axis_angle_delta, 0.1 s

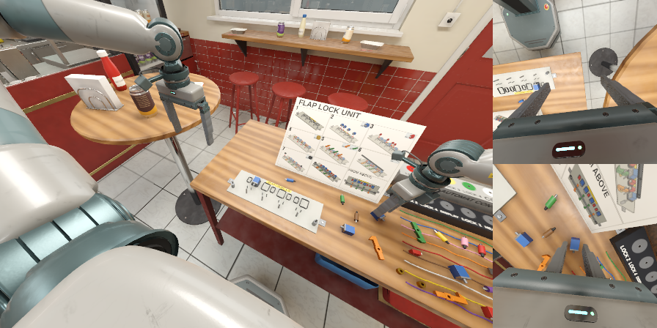R 577 -254 47, 0 0 -100, 74 -67 0, 38. L 429 408 230, 0 0 -100, 0 100 0, 128. Base. Camera 124 38 575, 59 32 -74, 48 -88 0

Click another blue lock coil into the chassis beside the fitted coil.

right position: -0.1 0.0 -1.4; rotation: -0.07 0.11 -0.99 0.5
left position: 0.0 0.0 0.0; rotation: -0.65 0.76 0.03 0.1
base: 0.0 0.0 0.0
